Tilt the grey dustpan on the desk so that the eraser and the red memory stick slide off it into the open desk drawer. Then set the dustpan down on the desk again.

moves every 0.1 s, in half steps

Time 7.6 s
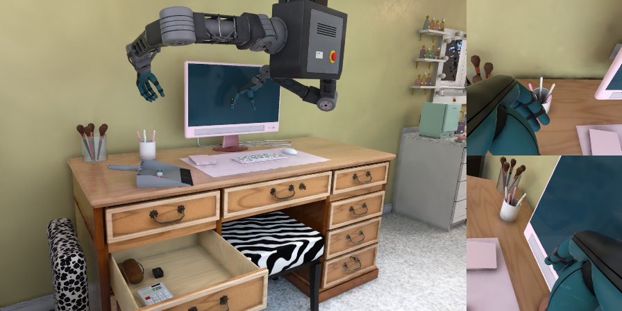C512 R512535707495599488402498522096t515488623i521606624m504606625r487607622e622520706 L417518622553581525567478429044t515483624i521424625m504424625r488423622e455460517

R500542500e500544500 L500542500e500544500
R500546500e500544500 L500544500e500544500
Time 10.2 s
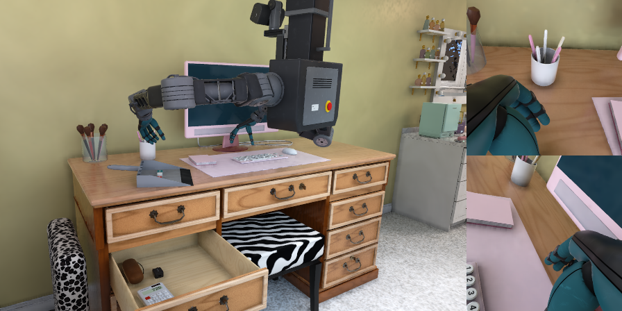C512 R512581707495599488402498522096t515488623i521606624m504606625r487607622e621569707 L417564622553581525567478429044t515483624i521424625m504424625r488423622e455509517

hold
L499500498
L493500490504504499500
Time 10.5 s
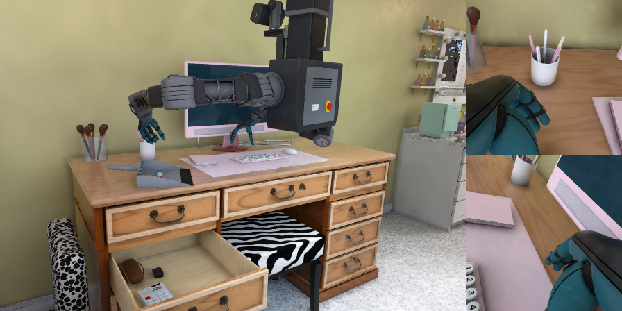C512 R512581707495599488402498522096t515488623i521606624m504606625r487607622e621569707 L417564622553581525567478429044t515483624i521424625m504424625r488423622e456509517

L487500478510508500500
R500500500 L478500462516514501500
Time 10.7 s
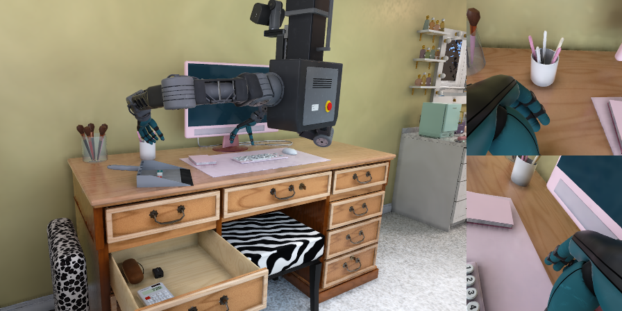C512 R512581707495599488402498522096t515488623i521606624m504606625r487607622e621569707 L416564620554580526565480426044t515483624i521424625m504424625r488423622e456508516

L471498449521518502500
L467500440526522501500
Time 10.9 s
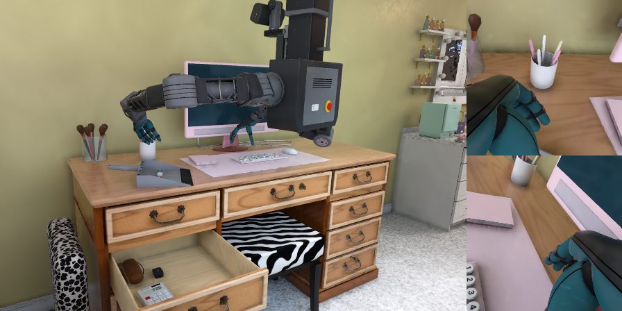C512 R512581707495599488402498522096t515488623i521606624m504606625r487607622e621569707 L414564617554579527562484423044t515483624i521424625m504424625r488423622e457508514

L464502435528522502500
L462504436529524506500
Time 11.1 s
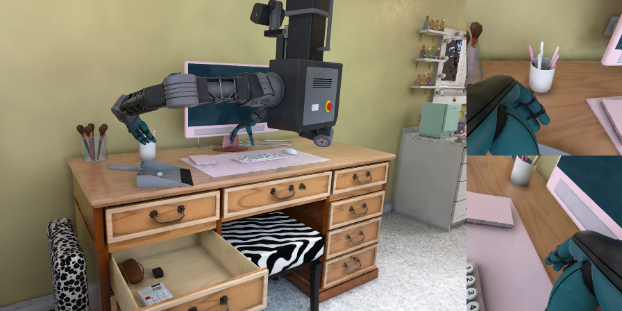C512 R512581707495599488402498522096t515488623i521606624m504606625r487607622e621569707 L410564609557576531554494416044t515483624i521424625m504424625r488423622e458507513

L462506436530524508500
L463508438530524511500
